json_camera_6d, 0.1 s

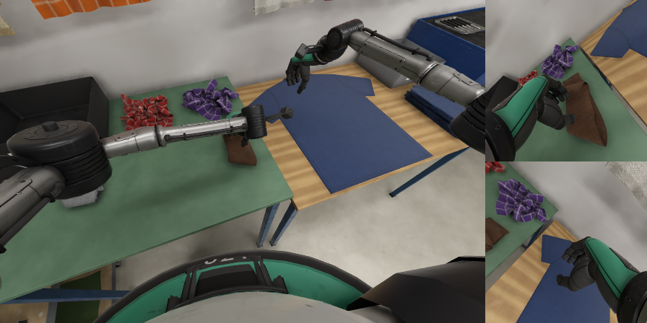R 181 -260 664, 0 56 83, -43 -75 51, 34, tips 15 22 124, 21 72 125, 4 71 125, -12 72 121, -27 74 109. L -8 -80 646, -4 49 87, 38 81 -44, 36, tips 15 -21 125, 21 -72 125, 4 -72 125, -13 -72 122, -28 -75 109. Base. Head -9 54. Camera 1424, 0 -57 -83
{"right": {"position": [0.181, -0.260, 0.664], "rotation": [-0.905, 0.350, -0.242, -0.425, -0.748, 0.509], "gripper": 0.034, "thumb": [0.015, 0.022, 0.124], "index": [0.021, 0.072, 0.125], "middle": [0.004, 0.071, 0.125], "ring": [-0.012, 0.072, 0.121], "little": [-0.027, 0.074, 0.109]}, "left": {"position": [-0.008, -0.080, 0.646], "rotation": [0.923, -0.317, 0.220, 0.383, 0.812, -0.441], "gripper": 0.036, "thumb": [0.015, -0.021, 0.125], "index": [0.021, -0.072, 0.125], "middle": [0.004, -0.072, 0.125], "ring": [-0.013, -0.072, 0.122], "little": [-0.028, -0.075, 0.109]}, "base": [0.000, 0.000, 0.000], "head": [-0.150, 0.950]}

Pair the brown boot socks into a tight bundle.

{"right": {"position": [0.181, -0.260, 0.664], "rotation": [-0.905, 0.350, -0.241, -0.425, -0.749, 0.509], "gripper": 0.034, "thumb": [0.015, 0.022, 0.124], "index": [0.021, 0.072, 0.125], "middle": [0.004, 0.071, 0.125], "ring": [-0.012, 0.072, 0.121], "little": [-0.027, 0.073, 0.109]}, "left": {"position": [-0.005, -0.073, 0.640], "rotation": [0.932, -0.294, 0.210, 0.353, 0.867, -0.353], "gripper": 0.036, "thumb": [0.015, -0.021, 0.125], "index": [0.021, -0.072, 0.125], "middle": [0.004, -0.072, 0.125], "ring": [-0.013, -0.073, 0.122], "little": [-0.028, -0.075, 0.110]}, "base": [0.000, 0.000, 0.000], "head": [-0.150, 0.950]}
